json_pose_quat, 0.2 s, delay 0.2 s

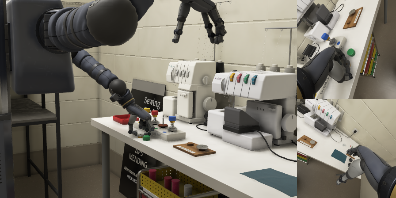R 380 -362 1138, 0 0 -100, 100 0 0, 96, tips 15 -12 123, 21 106 124, 4 106 125, -13 107 122, -28 104 102. L 462 174 744, 0 0 -100, -78 63 0, 16, tips 18 -25 107, 18 -68 108, 7 -44 63, -10 -42 57, -22 -42 51. Base. Camera -169 -1252 1134, 42 90 -15, 91 -42 1
{"right": {"position": [0.380, -0.362, 1.138], "rotation": [0.000, -0.707, -0.707, 0.001], "gripper": 0.096, "thumb": [0.015, -0.012, 0.123], "index": [0.021, 0.106, 0.124], "middle": [0.004, 0.106, 0.125], "ring": [-0.013, 0.107, 0.122], "little": [-0.028, 0.104, 0.102]}, "left": {"position": [0.462, 0.174, 0.744], "rotation": [0.001, 0.432, -0.902, -0.001], "gripper": 0.016, "thumb": [0.018, -0.025, 0.107], "index": [0.018, -0.068, 0.108], "middle": [0.007, -0.044, 0.063], "ring": [-0.010, -0.042, 0.057], "little": [-0.022, -0.042, 0.051]}, "base": [0.000, 0.000, 0.000]}

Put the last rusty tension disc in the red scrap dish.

{"left": {"position": [0.461, 0.174, 0.747], "gripper": 0.020, "thumb": [0.017, -0.021, 0.107], "index": [0.017, -0.072, 0.108], "middle": [0.007, -0.044, 0.072], "ring": [-0.009, -0.039, 0.063], "little": [-0.022, -0.041, 0.055]}}
